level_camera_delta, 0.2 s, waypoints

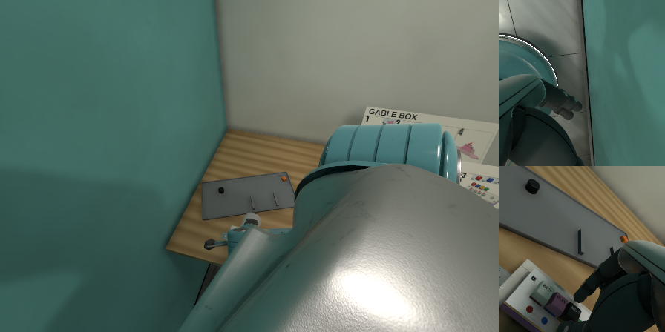R 0 649 285, 0 100 0, 28 0 96, 15, tips 15 26 124, 16 68 126, 7 44 69. L -285 716 -184, -38 24 89, -12 -97 21, 96, tips 15 12 123, 21 -106 124, 4 -106 125. Base. Head -58 48. Camera 695, 0 74 67, 100 0 0

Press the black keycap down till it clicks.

R500498499500500500501t500500500i500500500m499500502 E501500
